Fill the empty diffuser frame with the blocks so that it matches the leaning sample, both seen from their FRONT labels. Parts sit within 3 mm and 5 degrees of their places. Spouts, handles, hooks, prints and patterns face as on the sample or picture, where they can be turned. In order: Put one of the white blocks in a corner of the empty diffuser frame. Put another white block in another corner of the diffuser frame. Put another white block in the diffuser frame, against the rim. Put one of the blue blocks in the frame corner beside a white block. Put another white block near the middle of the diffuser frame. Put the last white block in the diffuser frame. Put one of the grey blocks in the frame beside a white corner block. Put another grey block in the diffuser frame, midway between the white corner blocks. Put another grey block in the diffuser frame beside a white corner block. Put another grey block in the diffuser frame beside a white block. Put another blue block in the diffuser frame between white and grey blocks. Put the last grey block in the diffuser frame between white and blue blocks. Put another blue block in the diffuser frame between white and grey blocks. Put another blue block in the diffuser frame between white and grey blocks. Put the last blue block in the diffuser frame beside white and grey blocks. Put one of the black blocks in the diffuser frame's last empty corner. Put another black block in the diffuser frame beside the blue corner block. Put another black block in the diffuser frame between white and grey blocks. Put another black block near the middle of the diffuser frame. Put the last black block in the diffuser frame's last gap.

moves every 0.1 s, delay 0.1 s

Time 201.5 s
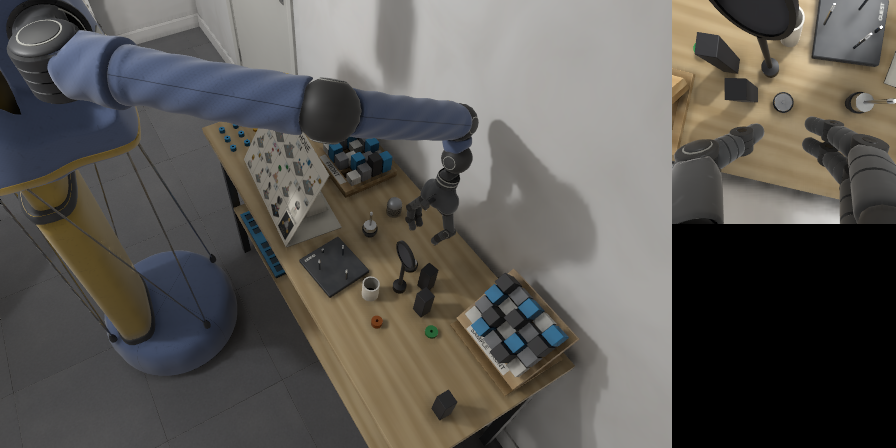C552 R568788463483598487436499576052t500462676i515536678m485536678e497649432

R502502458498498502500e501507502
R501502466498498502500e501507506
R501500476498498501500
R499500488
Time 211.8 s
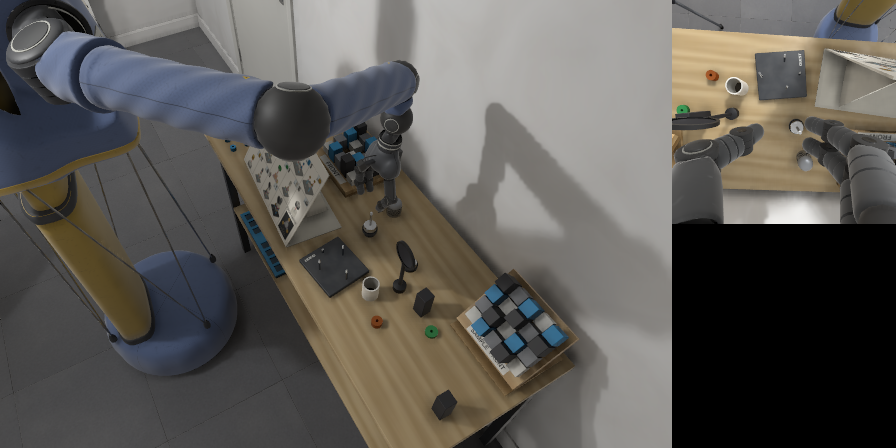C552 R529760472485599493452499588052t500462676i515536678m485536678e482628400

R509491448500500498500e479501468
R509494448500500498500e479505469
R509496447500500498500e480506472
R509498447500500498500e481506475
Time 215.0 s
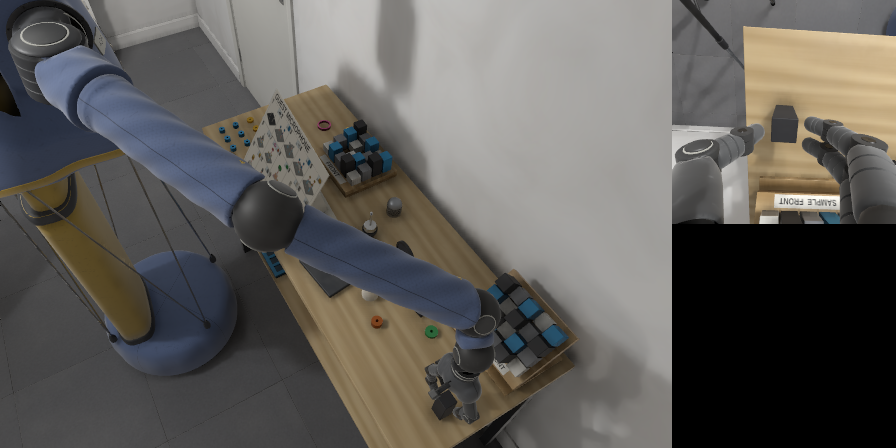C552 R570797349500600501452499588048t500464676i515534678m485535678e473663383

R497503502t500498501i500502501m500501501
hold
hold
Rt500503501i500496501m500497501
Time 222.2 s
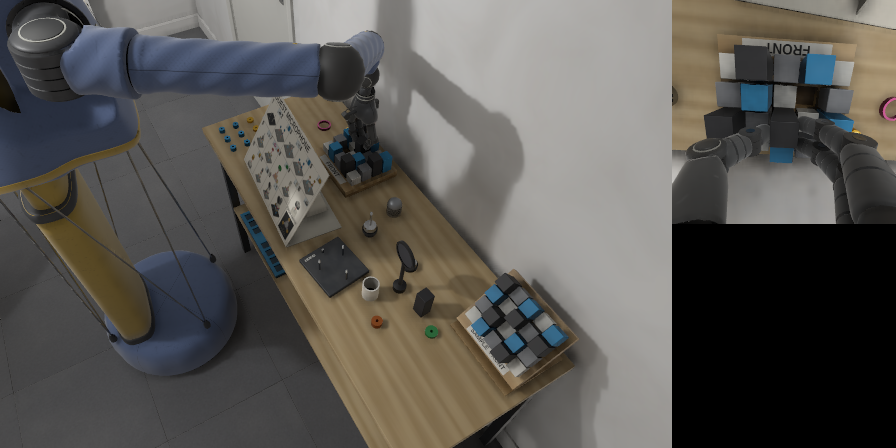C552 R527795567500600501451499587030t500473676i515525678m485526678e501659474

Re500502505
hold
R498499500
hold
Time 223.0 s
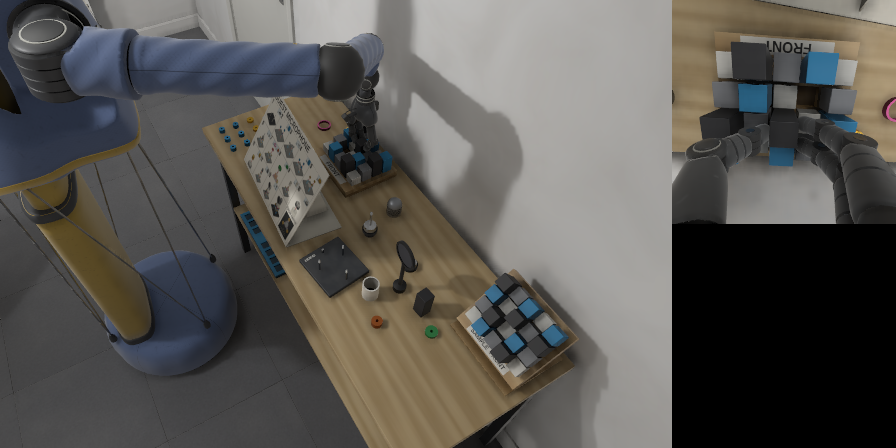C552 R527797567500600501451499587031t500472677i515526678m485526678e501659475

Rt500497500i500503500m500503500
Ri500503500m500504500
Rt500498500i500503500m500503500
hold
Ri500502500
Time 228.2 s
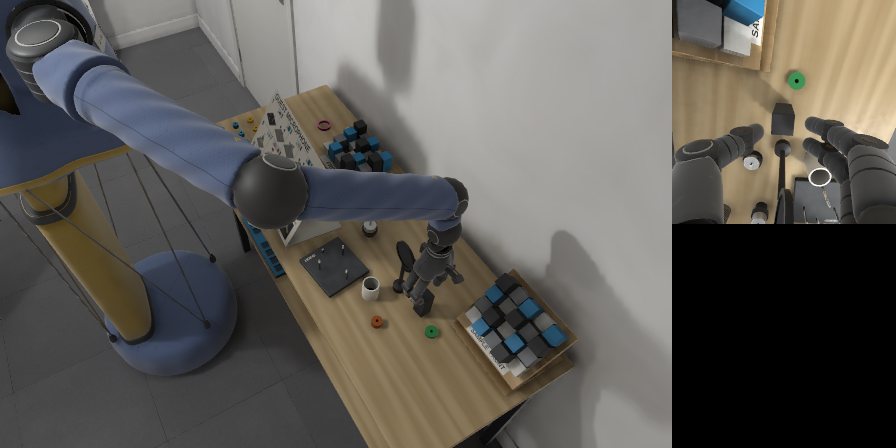C552 R564791420500600501418500442052t500462677i515537678m485537678e475650385

R500513502t500505499i500495499m500496499
R498512501t500503500i500497500m500497500
R498508500t500506499i500495499m500495499
R498504500t500499500i500501500m500500501
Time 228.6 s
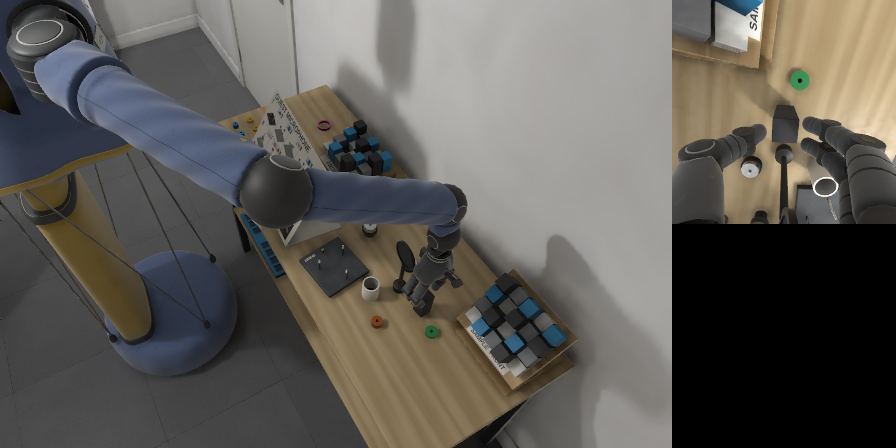C552 R564797420500600501418500442045t500466676i515533678m485533678e476653387

R498501501i500501500
hold
hold
Rt500504501i500496501m500494500
Ri500496500
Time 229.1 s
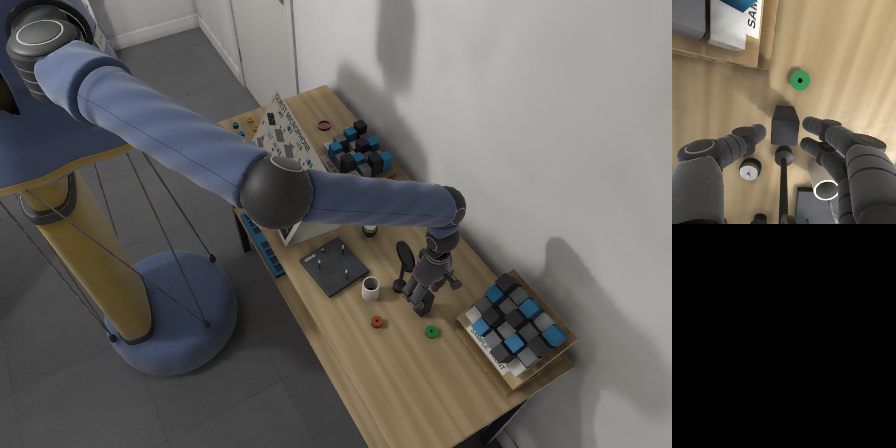C552 R564798420500600501418500442046t500465676i515533678m485534678e476654388

Ri500495500
Rt500505500i500494500m500494500
Rt500506500m500494500
Rt500506500i500495500m500494500
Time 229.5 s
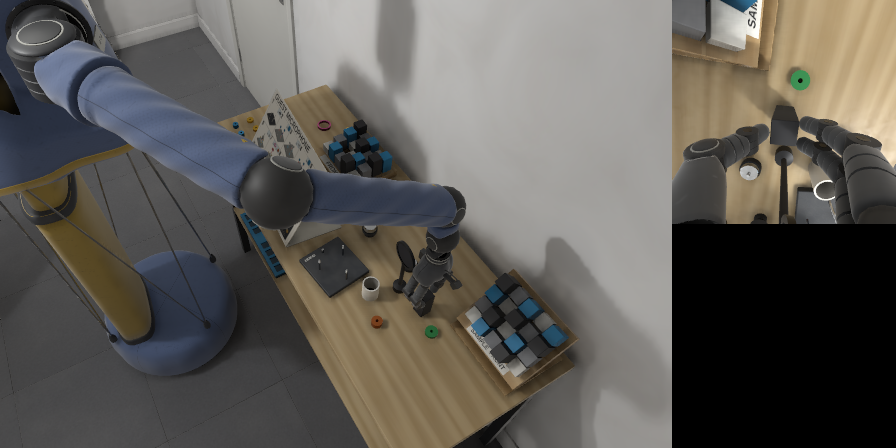C552 R564798420500600501418500442036t500470677i515528678m485527678e476654388

Rt500505499i500496499m500496499
Rt500514495i500489496m500489496
Rt500523490i500483493m500483493
Rt500525489i500481493m500481492
R499493500t500525490i500480494m500480493
R499483500
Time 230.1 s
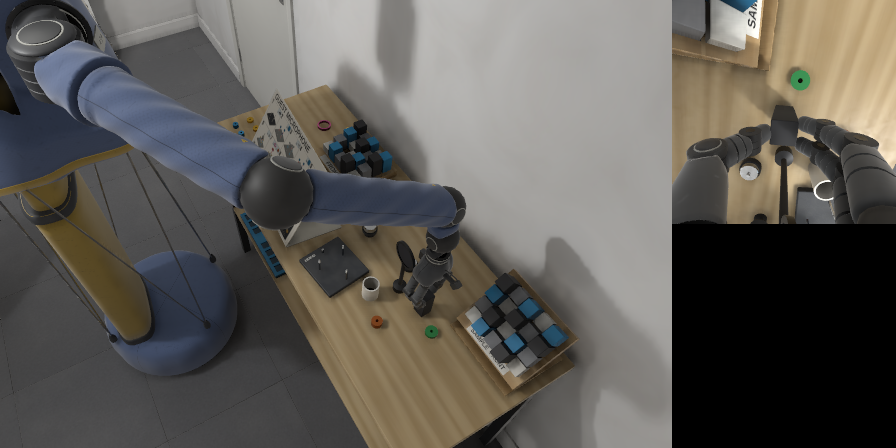C552 R564798420500600501418500442030t500473676i515526678m485525678e476654388

R498471501
R497461501500501500500i500480493m500479493
R498453502
R498448503
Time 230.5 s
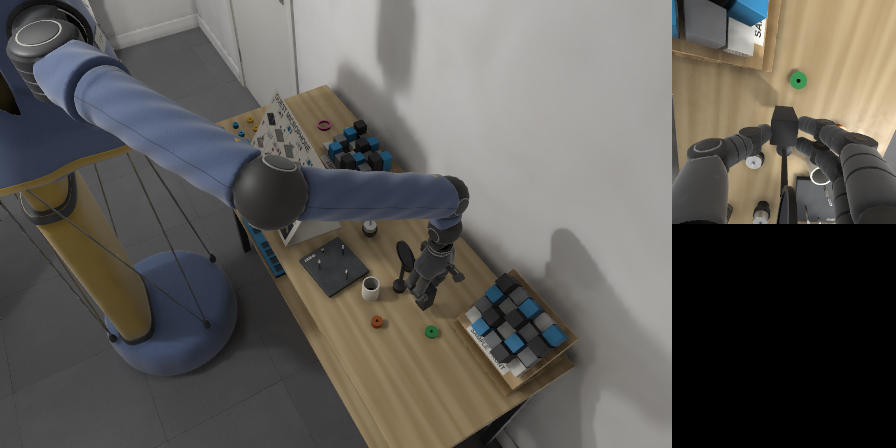C552 R564788420500600501418501443030t500473676i515526678m485525678e474649384

R498446503499501501500e497479497
R498446504e498480499
R498446504500501501500e496482497
R497446503500502501500e497484498
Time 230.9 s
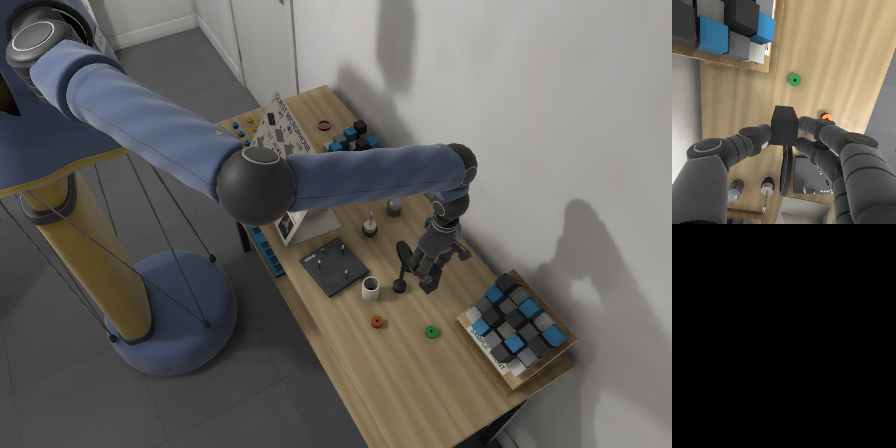C552 R564765422501600501417501444030t500473676i515526678m485525678e470640380

R495448509500503501500e500485502
R492453521500506501500e502485505
R488465532499510501500e506490509
R485479543499513501500e509491513
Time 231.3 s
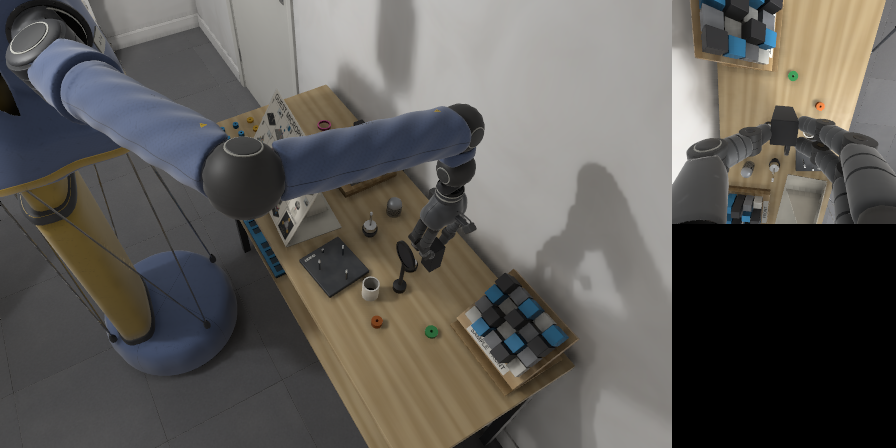C552 R562743426500600501414501449030t500473676i515526678m485525678e467632377

R483490550500515501500e511488516
R482495551500516500500e512490517
R481498550500516500500e513495518
R480501549501516501500e513499518
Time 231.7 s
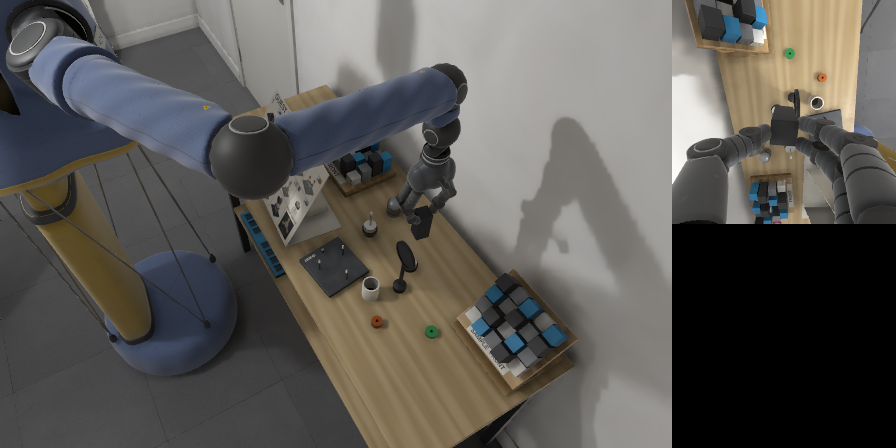C552 R556737446501600500405501469030t500473676i515526678m485525678e471627383

R481502550501515501500
R481505549501515500500
R481508549501515500500
R482511548500515501500e517505525
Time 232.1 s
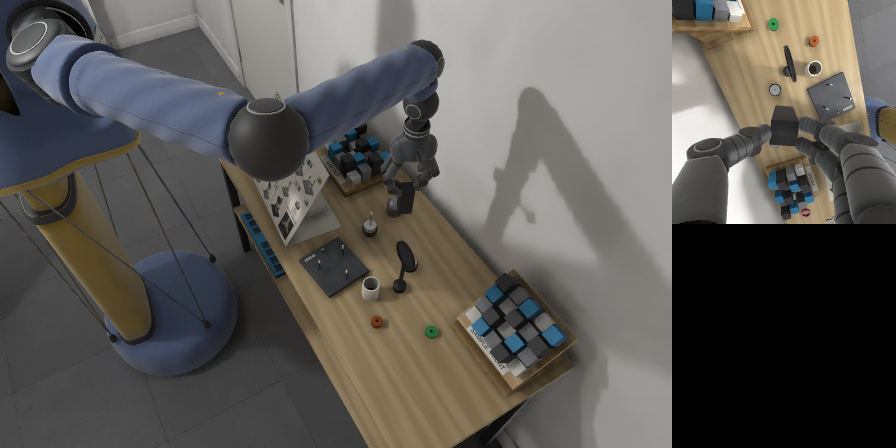C552 R548739468500600500400501492030t500473676i515526678m485525678e477627391

R482512549500515501500e518506528
R482512549501515500500e516507526
R482512548501515500500e516509528
R482512547501515500500e516509530
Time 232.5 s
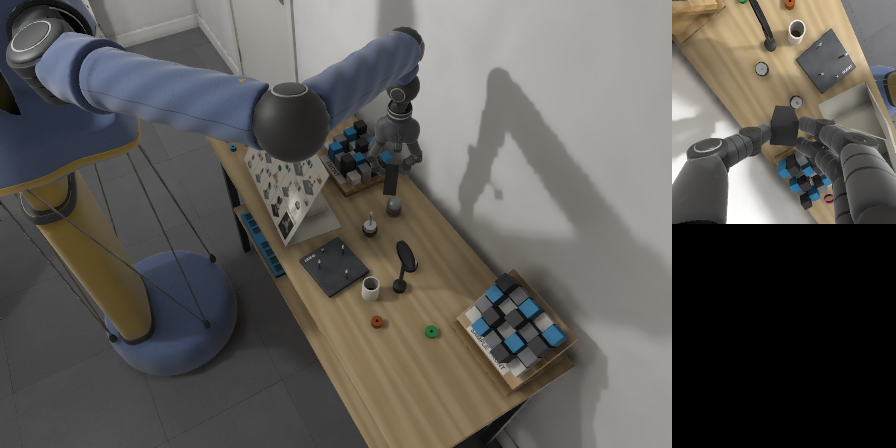C552 R541746490500600500401500516030t500473676i515526678m485525678e484629403

R481513547500515500500e516510532
R482512548500516500500e516511534
R482512548501516500500e515513535
R482512548501515500500e513511533
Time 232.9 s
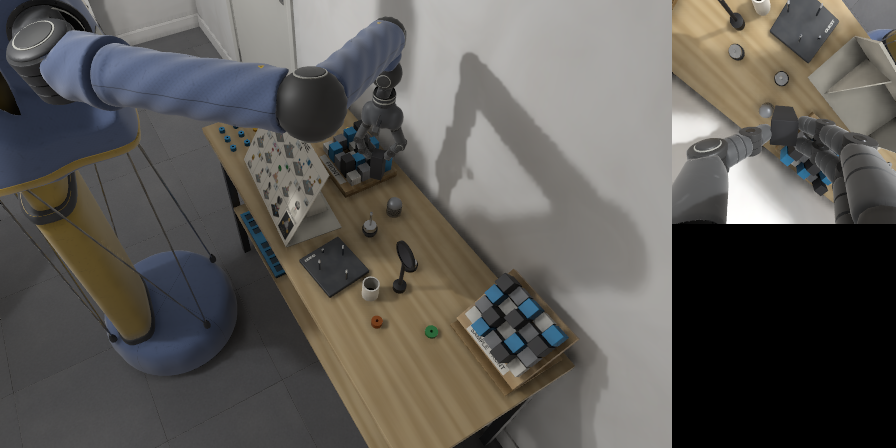C552 R533752511500600500408500539030t500473676i515526678m485525678e491632418

R482513548501515500500e513514537
R482512548501515500500e512506542
R482512547500515500500e510497543
R482512548500515500500e509504543
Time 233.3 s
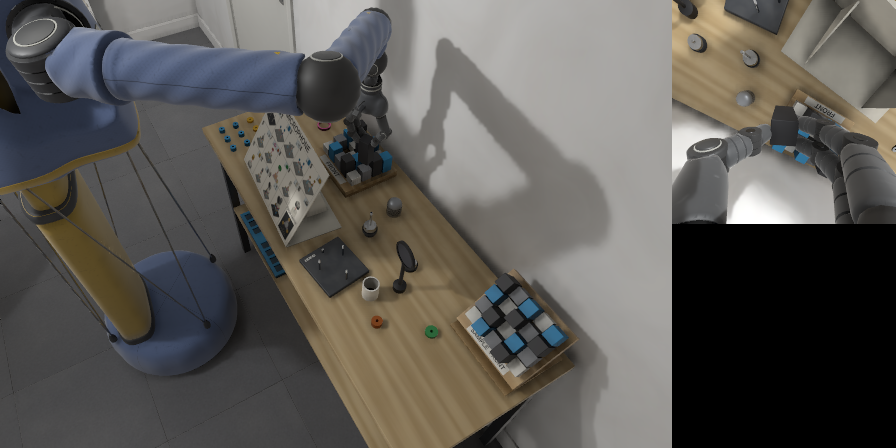C552 R526758532500600500420499559030t500473676i515526678m485525678e497635435

R482512548501515500500e508513540
R482512547501515499500e506515540
R482513545500514499500e505517540
R483511543500513500500e504518537
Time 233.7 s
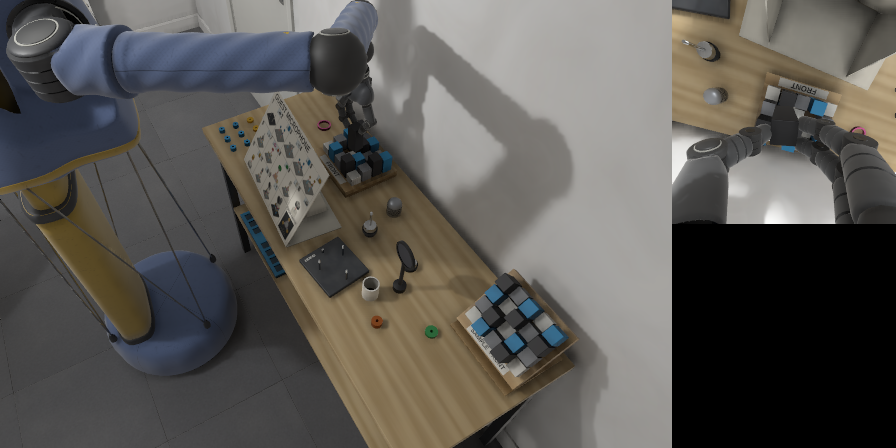C552 R519764553500600500436500577030t500473676i515526678m485525678e501638455

R487508537501511500500e502515531
R489510526501508500500e501512522
R493505515501505500500
R496500506
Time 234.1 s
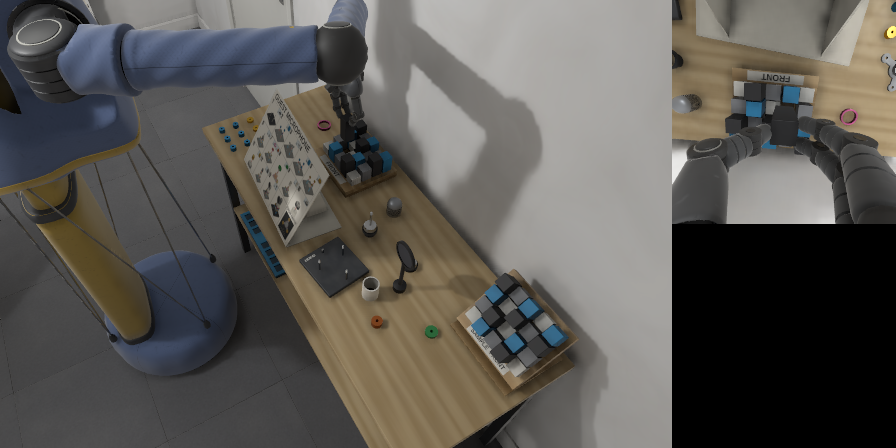C552 R513770569500600500450500586030t500473676i515526678m485525678e502644469

R498500501
hold
hold
R499501501500499500500
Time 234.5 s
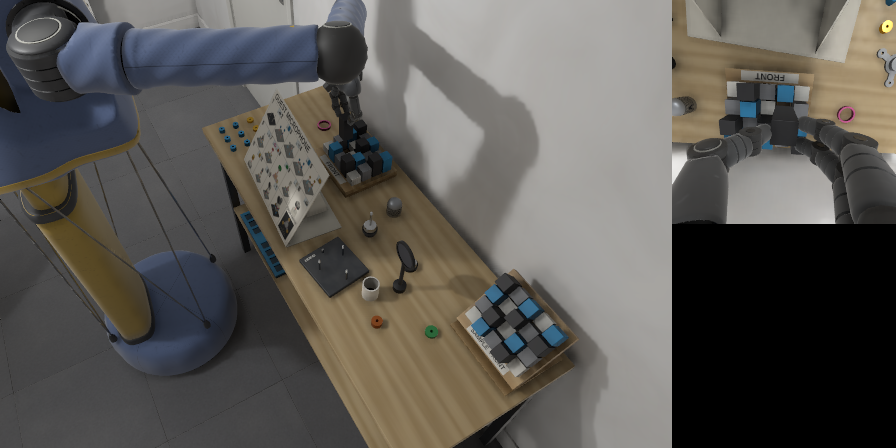C552 R513770571500600501451499587030t500473676i515526678m485525678e502645471

R500507502
R500518502500499499500
R499527501
R498530500
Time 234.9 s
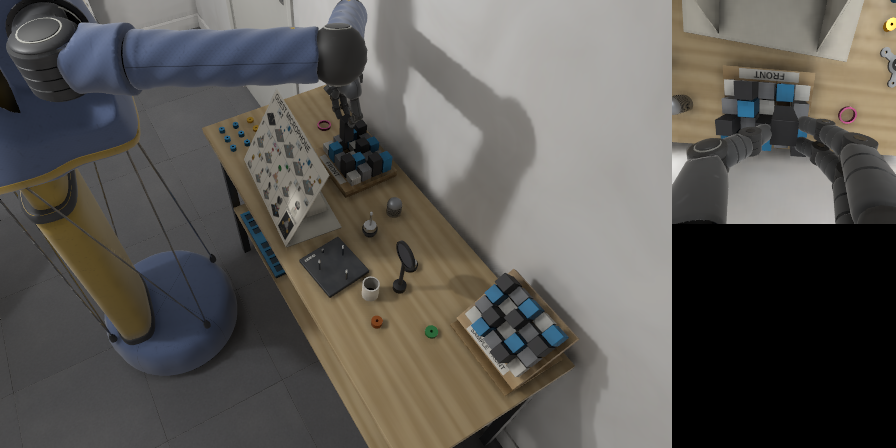C552 R513775571500600501450499587030t500473676i515526678m485525678e502647472

R498528501500500500500
R498524500
R498519500e499512504
R498513500e500508506
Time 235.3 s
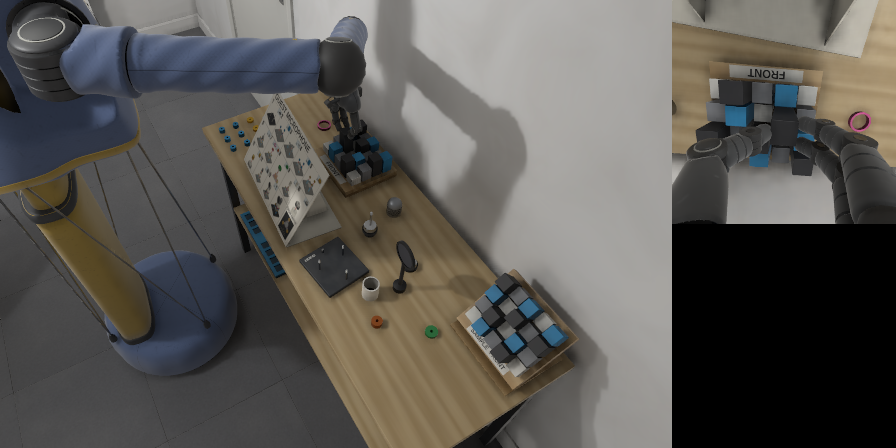C552 R513788571500600501450499587030t500473676i515526678m485525678e502656474

R499508501
R499506500
R499505500
R499506501
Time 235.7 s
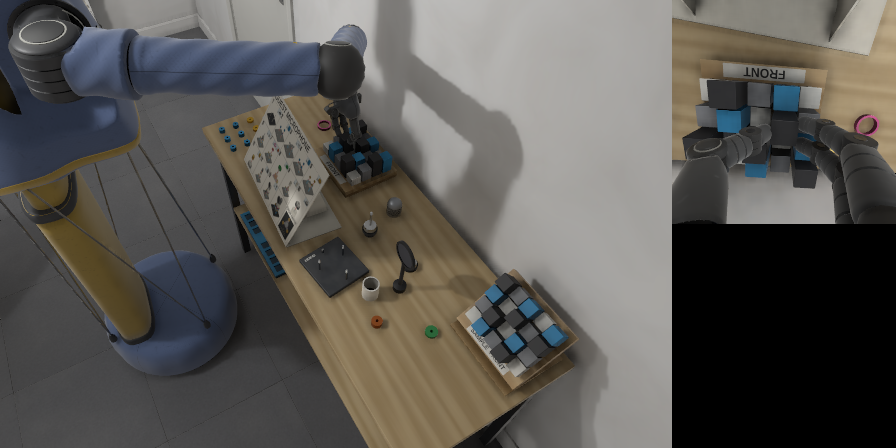C552 R513793571500600501450499587030t500473676i515526678m485525678e501658475

R499505501
hold
hold
hold
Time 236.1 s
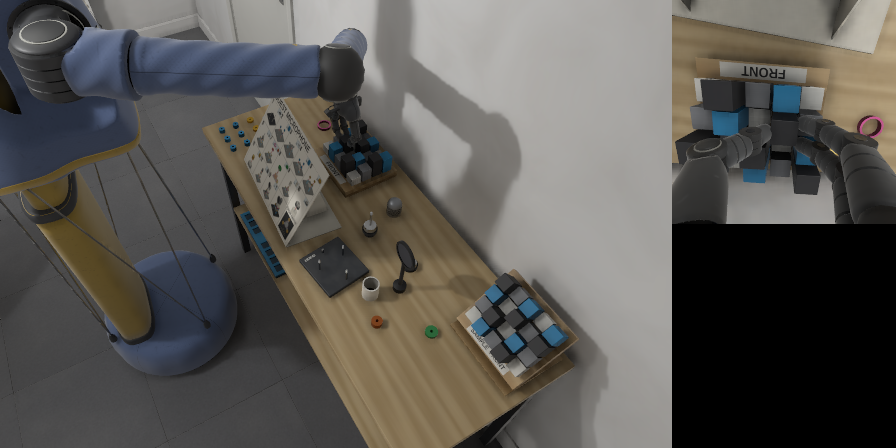C552 R513796571500600501450499587030t500473676i515526678m485525678e501660475

hold
hold
R498499500
R498500500
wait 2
Rt500512496i500489497m500489497
Rt500500499i500499500m500499500
Rt500499500i500501500m500501500
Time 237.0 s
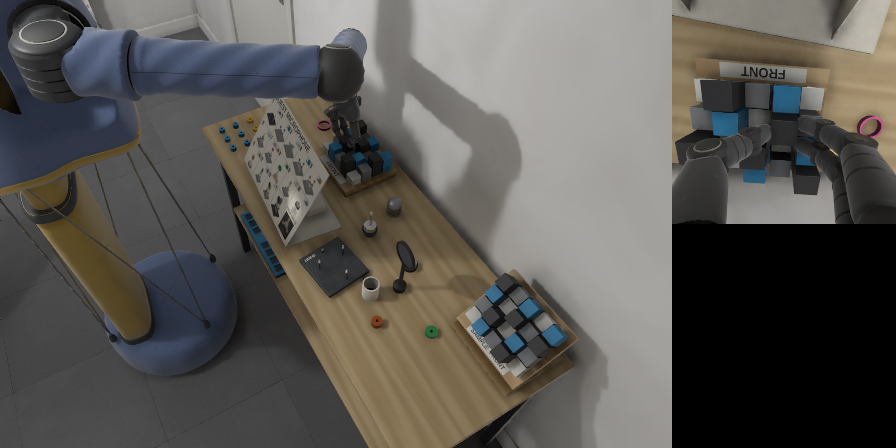C552 R513796571500600501450499587030t500473676i515526678m485525678e501660475

Rt500498500i500503500m500503500
Rt500497500i500504500m500504500
Rt500497500i500504500m500504500
hold
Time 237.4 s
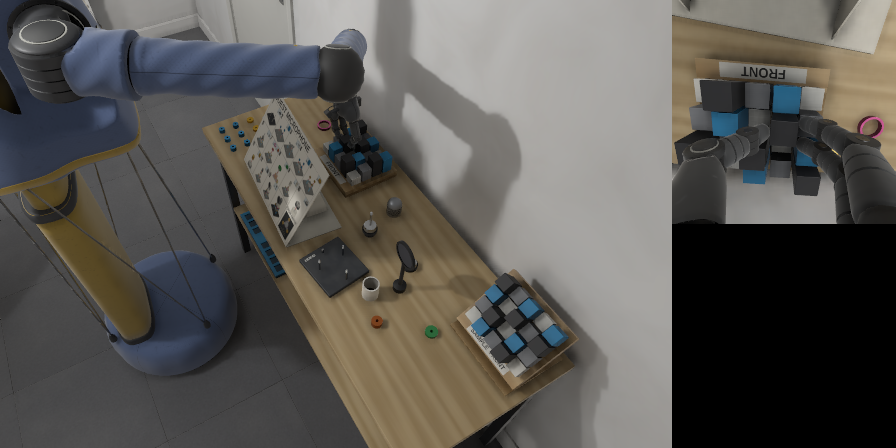C552 R513796571500600501450499587037t500469676i515529678m485529678e501660475

Rm500503500
R499492500t500494500i500506500m500506500
R499482500i500505500
R499470500t500493500i500507500m500507500
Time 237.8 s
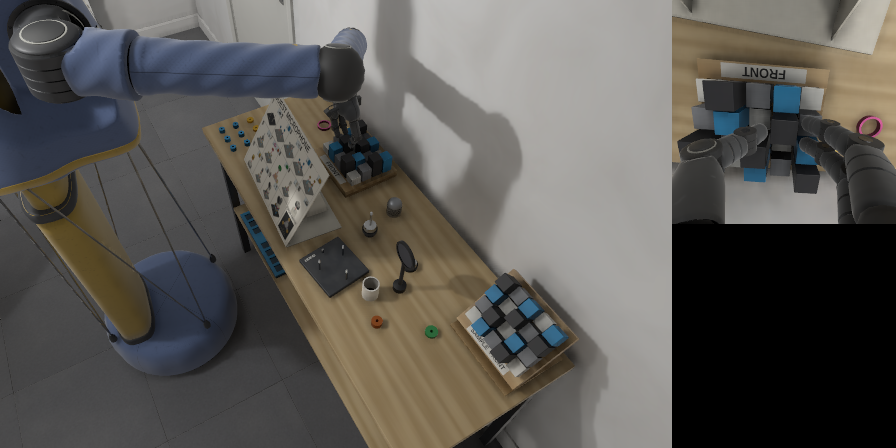C552 R513794571500600501450499587046t500465677i515534678m485533678e501660475

R499460500t500487500i500513500m500513500e502477497
R498454501t500486500i500514500m500515500e501472496
R498451501
R499456500
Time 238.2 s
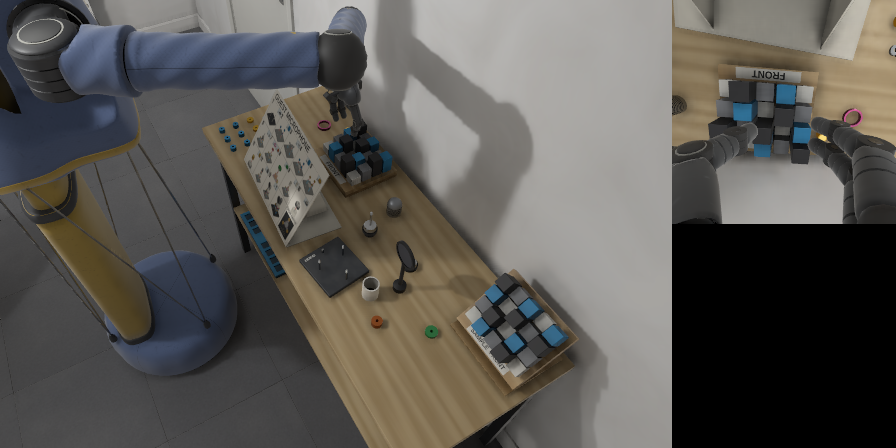C552 R513776571500600501450499587073t500452677i515547678m485547679e502650472

R499466500
R500477501t500499500
R499489501
hold
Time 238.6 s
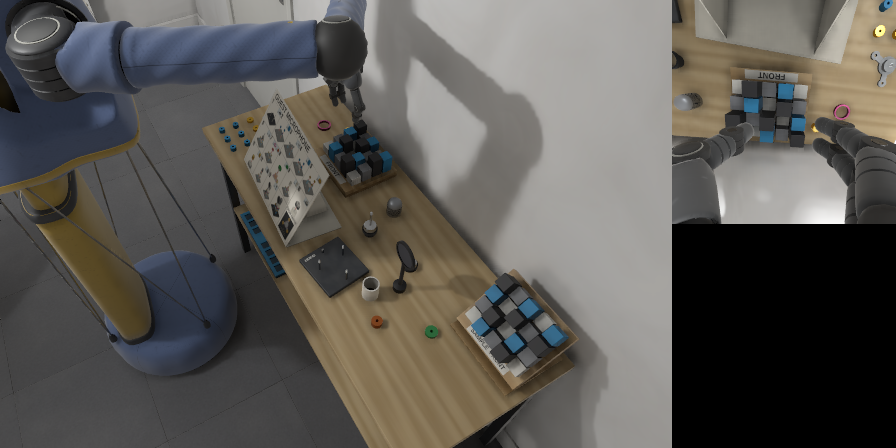C552 R513763571500600501450499587079t500449677i515550678m485551678e502641469

hold
hold
hold
hold
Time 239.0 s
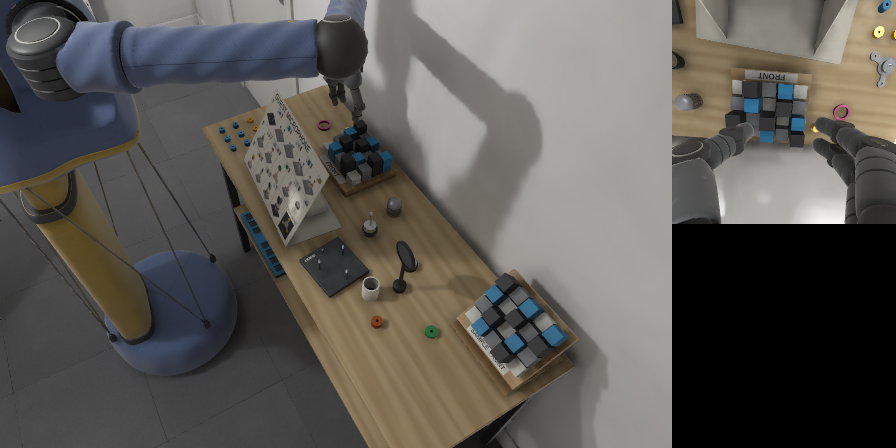C552 R513763571500600501450499587079t500448677i515550678m485551678e502641470

hold
hold
hold
hold
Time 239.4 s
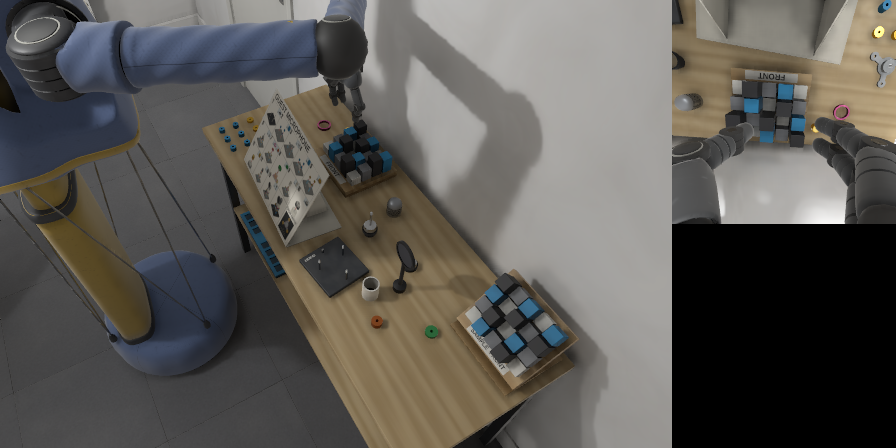C552 R513763571500600501450499587079t500448677i515550678m485551678e502641470

done
